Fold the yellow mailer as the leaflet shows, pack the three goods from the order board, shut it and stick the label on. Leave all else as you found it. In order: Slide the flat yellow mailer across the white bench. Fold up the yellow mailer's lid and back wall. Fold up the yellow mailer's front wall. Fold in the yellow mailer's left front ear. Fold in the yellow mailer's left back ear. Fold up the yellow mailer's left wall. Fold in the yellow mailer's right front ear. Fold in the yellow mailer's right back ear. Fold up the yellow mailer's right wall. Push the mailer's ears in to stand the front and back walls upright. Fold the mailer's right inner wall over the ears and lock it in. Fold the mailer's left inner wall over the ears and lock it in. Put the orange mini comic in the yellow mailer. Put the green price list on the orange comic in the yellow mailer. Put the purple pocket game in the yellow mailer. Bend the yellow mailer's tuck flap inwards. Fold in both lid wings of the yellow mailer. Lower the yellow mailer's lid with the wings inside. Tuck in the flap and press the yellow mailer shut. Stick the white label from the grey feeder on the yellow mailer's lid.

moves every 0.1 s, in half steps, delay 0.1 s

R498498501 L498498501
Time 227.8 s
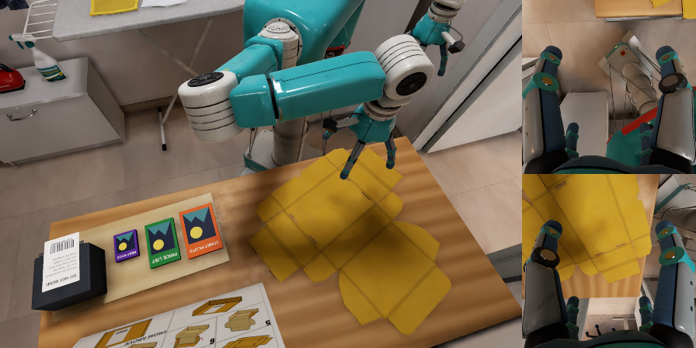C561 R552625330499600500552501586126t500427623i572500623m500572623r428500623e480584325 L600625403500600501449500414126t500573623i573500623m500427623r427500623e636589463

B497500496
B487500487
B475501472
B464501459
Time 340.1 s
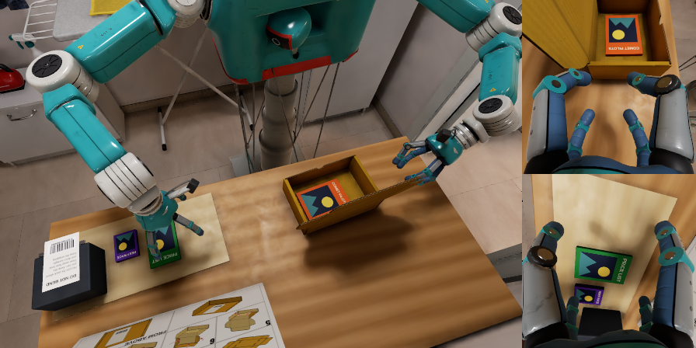C561 R445655297503600499472500404126t500429623i572500624m500572623r428500623e399599354 L591652334429564472431446549059t500536623i536500623m500464623r464500623e651612418

R458546487501528504500
R479530494501516502500
hold
hold
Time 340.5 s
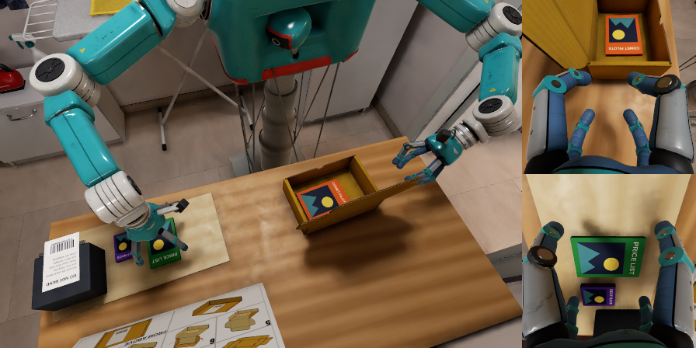C561 R437663294500600500457500410126t500429623i572500624m500572623r428500623e398602355 L591652334429565472431446549059t500536623i536500623m500464623r464500623e651612418

hold
R491516497
R484534495
R486544496
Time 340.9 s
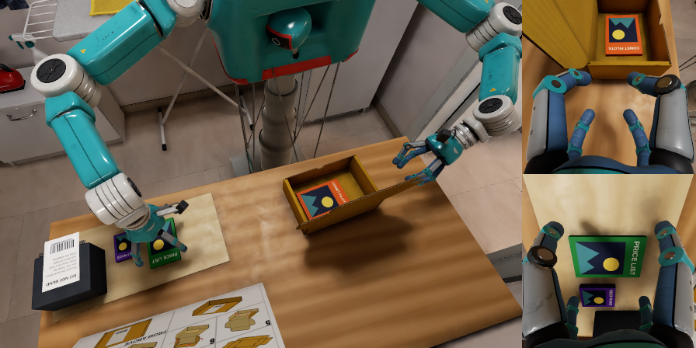C561 R436665294500600500457500410126t500429623i572500624m500572623r428500623e398602355 L591652334429564472431446549059t500536623i536500623m500464623r464500623e651612418

R493542498
R498534501
R498524501
R498516501
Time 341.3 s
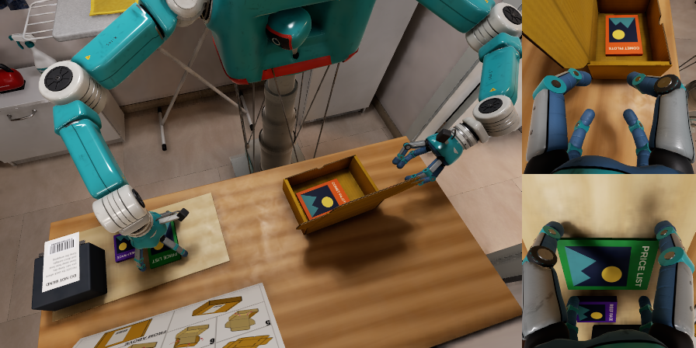C561 R435674293500600500457500410126t500429623i572500624m500572623r428500623e399606356 L591652334429564472431446549059t500536623i536500623m500464623r464500623e651612418

R501514502
hold
R501502502
Ri500500499m500499500
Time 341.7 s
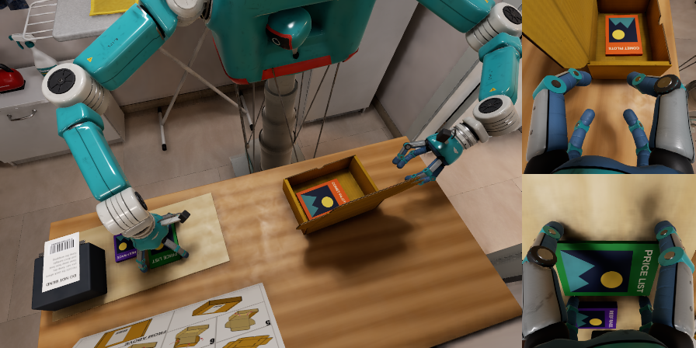C561 R435676293500600500457500410126t500429623i572500624m500572623r428500623e400608355 L591652334429564472431446549059t500536623i536500623m500464623r464500623e651612418

Rt500509500i493500499m500492500r509500500
Rt500512500i489500500m500488500r513500500
Rt500512500i488500500m500488500r513500500
Rt500510501i488500500m500488500r514500501
Rt500508501i488500500m500487500r515500501
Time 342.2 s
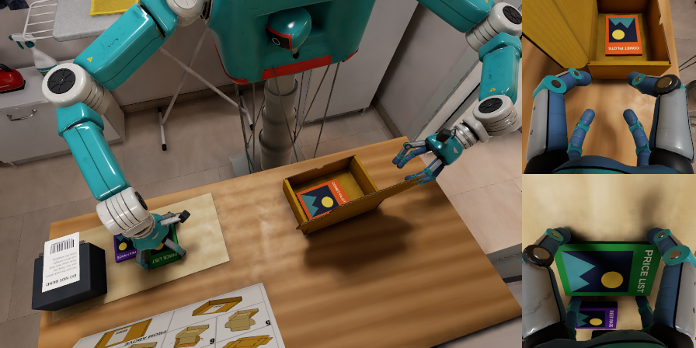C561 R435676293500600500457500410111t500438623i561500623m500563623r436500622e400608355 L591652334429564472431446549059t500536623i536500623m500464623r464500623e651612418

Rt500508500i501500500m500499500r515500501
Rt500503501i498500500m500497501r504500501
Rt500502502i488500501m500487502r512500502
Rt500508502i478500501m500477501r521500502
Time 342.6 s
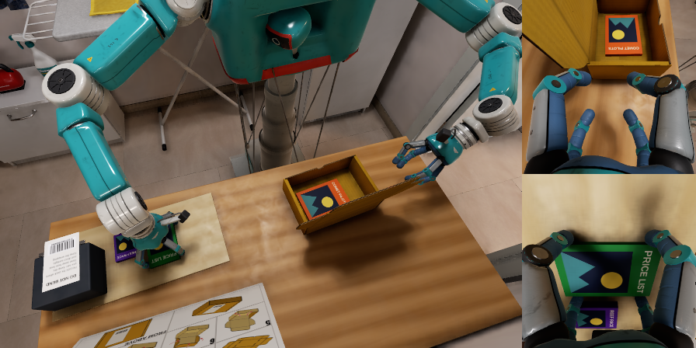C561 R434676293499600500457500410108t500440623i560500623m500561623r439500622e400608355 L591652334429564472431446549059t500536623i536500623m500464623r464500623e651612418

Rt500512502i473500500m500472500r526500501
R501502502t500513501i475500500m500474500
R501500502
R501494502
R501486502
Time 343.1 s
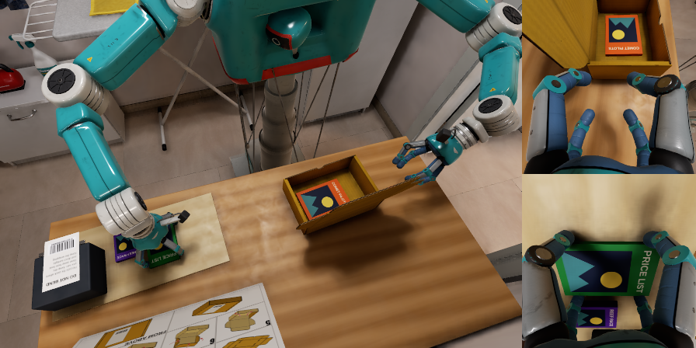C561 R434676293499600501457500410105t500441624i558500623m500559623r441500623e400607355 L591652334429564472431446549059t500536623i536500623m500464623r464500623e651612418

R501470502
R501454502
R499458503
R498476501
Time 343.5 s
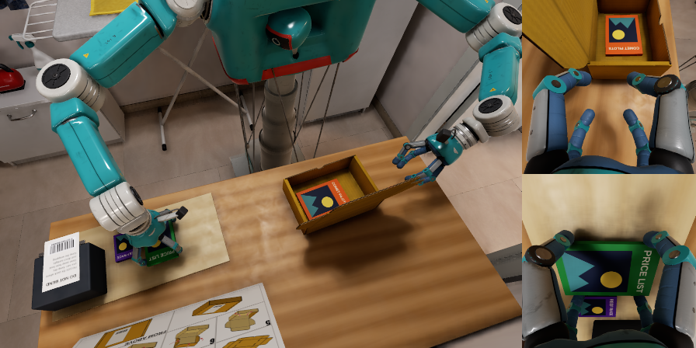C561 R435670293500600500457500410105t500441624i558500623m500559623r442500623e399605356 L591652334429564472431446549059t500536623i536500623m500464623r464500623e651612418

Rm501475500r523500500
Rm501475500
Rm502475500
R511480507499492498500m502475500
R530448513497476497500m502475500
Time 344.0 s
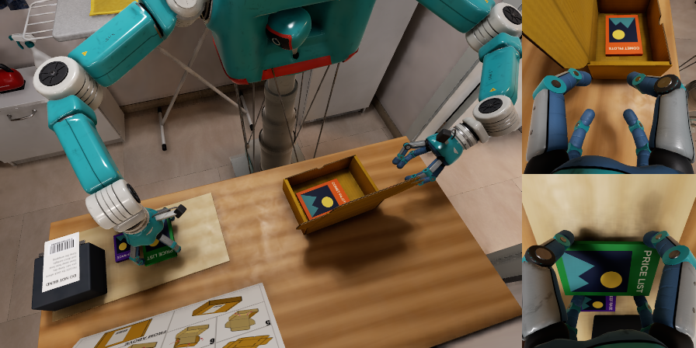C561 R434668293500600500457500410105t500441624i558500623m500559623r442500623e398604356 L591652334429564472431446549059t500536623i536500623m500464623r464500623e651612418

R553430520496464495500m502475500
R572438526498458494500m502475500
R584452531499458496500m502475500
R591462533497458497500m503475500
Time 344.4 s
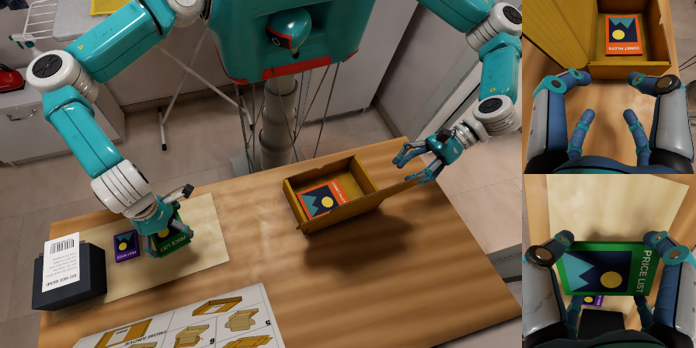C561 R445657297504600499479500402105t500441624i558500623m500559623r442500623e398600355 L591652334429564472431446549059t500536623i536500623m500464623r464500623e651612418

R596470533498458494500m503475500
R596476533498458494500m503475500
R596482533498458494500i475501500m503475500r523501500
R598484535497458492500i475501500m503475500r523501500
